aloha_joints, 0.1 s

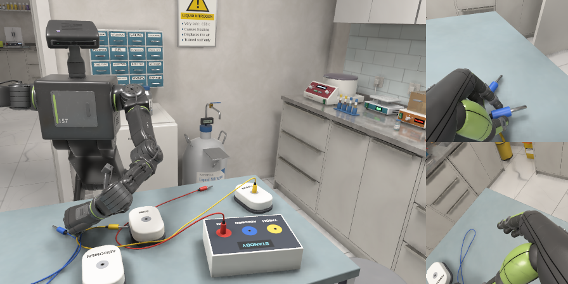R joints 104 55 -63 123 -103 91 -42, 469 -155 365, 43 70 -57, 66 -68 -32, 96, tips 15 -12 123, 21 106 124, 4 106 125, -13 107 122, -28 104 102. L joints 61 16 -39 43 90 -103 -46, 507 117 24, -57 -12 -81, -21 98 0, 3, tips 16 -34 124, 16 -59 125, 7 -44 64, -10 -41 57, -22 -41 52. Torso joints 408. Base. Camera 1367 416 608, -93 9 -35, 9 100 3
[1.063, 0.281, -0.674, 0.759, 1.575, -1.797, -0.795, 0.03, 0.016, -0.034, 0.124, 0.016, -0.059, 0.125, 0.007, -0.044, 0.064, -0.010, -0.041, 0.057, -0.022, -0.041, 0.052, 1.813, 0.962, -1.096, 2.144, -1.806, 1.583, -0.732, 1.00, 0.015, -0.012, 0.123, 0.021, 0.106, 0.124, 0.004, 0.106, 0.125, -0.013, 0.107, 0.122, -0.028, 0.104, 0.102, 0.408, 0.000, 0.000, 0.000]

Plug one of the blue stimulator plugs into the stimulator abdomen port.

[1.065, 0.343, -0.658, 0.917, 1.563, -1.798, -0.685, 0.00, 0.017, -0.041, 0.122, 0.017, -0.054, 0.123, 0.007, -0.045, 0.063, -0.010, -0.042, 0.056, -0.022, -0.042, 0.051, 1.814, 0.962, -1.096, 2.146, -1.806, 1.584, -0.731, 1.00, 0.015, -0.012, 0.123, 0.021, 0.106, 0.124, 0.004, 0.106, 0.125, -0.013, 0.107, 0.122, -0.028, 0.104, 0.102, 0.408, 0.000, 0.000, 0.000]
